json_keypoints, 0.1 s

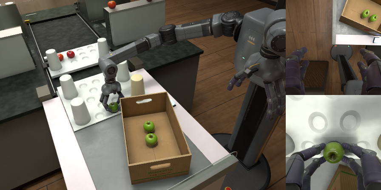R 750 -401 32, 7 8 -99, -100 0 -7, 44, tips 23 -31 175, 22 33 175, -22 31 175, -22 -30 175. L 420 225 423, 0 0 -100, 0 -100 0, 151, tips 22 88 176, 22 -88 176, -22 -88 176, -22 88 176. Camera 1027 564 958, -34 -68 -65, -88 48 -4
{"right": {"points": [742.0, -410.3, 151.8, 782.5, -400.7, 34.7, 718.4, -400.8, 30.2], "thumb": [22.6, -30.7, 175.4], "index": [22.1, 32.8, 175.4], "middle": [-22.1, 30.7, 175.1], "ring": [-22.1, -29.7, 174.9]}, "left": {"points": [420.6, 225.4, 543.2, 420.5, 139.8, 423.2, 420.5, 311.1, 423.2], "thumb": [22.1, 87.6, 175.9], "index": [22.1, -87.7, 175.9], "middle": [-22.1, -87.7, 175.9], "ring": [-22.1, 87.7, 175.9]}}

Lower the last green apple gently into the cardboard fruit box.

{"right": {"points": [740.9, -411.1, 173.6, 774.2, -401.5, 56.0, 724.8, -401.6, 52.5], "thumb": [22.2, -17.8, 171.7], "index": [22.1, 14.8, 170.1], "middle": [-22.1, 14.2, 170.0], "ring": [-22.1, -13.4, 171.1]}, "left": {"points": [420.0, 225.5, 543.4, 419.9, 139.8, 423.4, 420.0, 311.1, 423.4]}}
